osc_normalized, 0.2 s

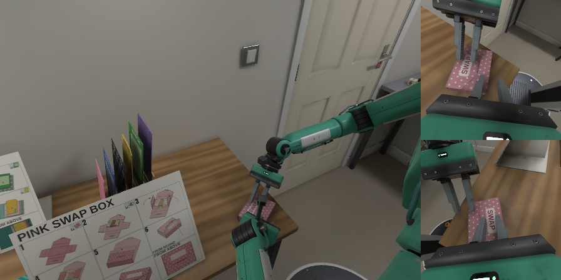R 459 99 55, -8 69 -72, 99 14 3, 21. L 387 144 46, 11 -74 -66, -99 -14 -1, 30. Base. Camera 203 619 781, 52 -58 -62, -75 -67 -1

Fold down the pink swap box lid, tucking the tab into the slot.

[-0.012, -0.247, 0.026, -0.083, 0.021, -0.001, -0.11, 0.000, 0.000, 0.000, 0.000, 0.000, 0.000, 0.46, 0.000, 0.000, 0.000]
